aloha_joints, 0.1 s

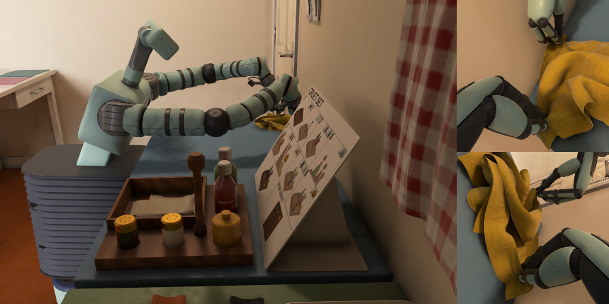R joints 107 32 -44 50 106 -79 -34, 777 -19 32, 38 0 -93, 11 99 5, 0, tips 13 32 105, 18 42 105, 4 40 106. L joints 108 58 -61 83 98 -79 47, 725 131 42, 3 1 -100, -90 44 -2, 0, tips 13 -31 105, 17 -40 105, 6 -40 106. Torso joints 46. Base. Camera 503 -1421 482, 0 93 -37, 100 -1 -2
[1.884, 1.017, -1.066, 1.451, 1.710, -1.381, 0.819, 0.00, 0.013, -0.031, 0.105, 0.017, -0.040, 0.105, 0.006, -0.040, 0.106, 1.870, 0.555, -0.760, 0.868, 1.847, -1.373, -0.585, 0.00, 0.013, 0.032, 0.105, 0.018, 0.042, 0.105, 0.004, 0.040, 0.106, 0.046, 0.000, 0.000, 0.000]

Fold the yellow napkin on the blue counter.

[1.896, 1.011, -1.050, 1.438, 1.747, -1.394, 0.726, 0.00, 0.016, -0.053, 0.096, 0.016, -0.027, 0.098, 0.004, -0.032, 0.102, 1.871, 0.588, -0.757, 0.919, 1.863, -1.401, -0.546, 0.00, 0.014, 0.046, 0.101, 0.017, 0.034, 0.102, 0.004, 0.035, 0.103, 0.046, 0.000, 0.000, 0.000]
